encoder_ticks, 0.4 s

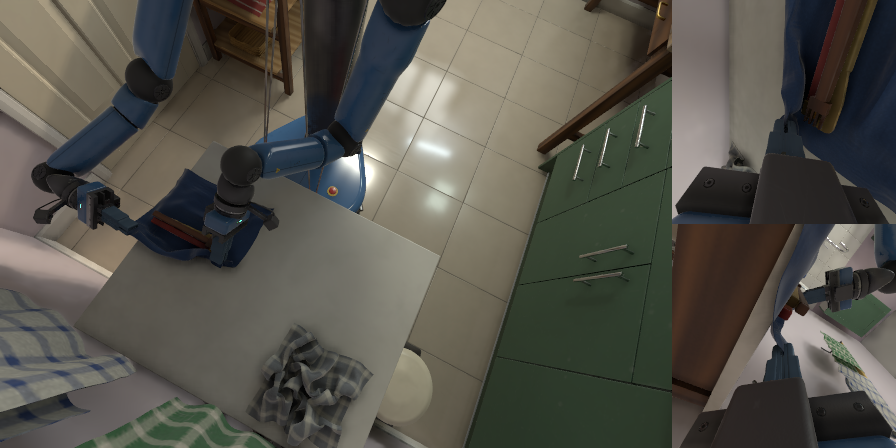R joints 18 33 50 88 -102 130, 612 -157 813, 9 100 0, -67 6 74, 2. L joints -24 9 117 -17 -85 -71, 577 63 830, 71 0 -71, -71 0 -71, 3. Torso joints 515. Base. Camera 606 305 1521, -30 -6 -95, -44 89 8
2249,2419,2613,3050,884,3527,2,1770,2155,3385,1852,1083,1244,3,515,0,0,2048

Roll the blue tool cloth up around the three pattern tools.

2254,2390,2674,3063,873,3360,0,1770,2151,3391,1851,1080,1243,0,515,0,0,2048
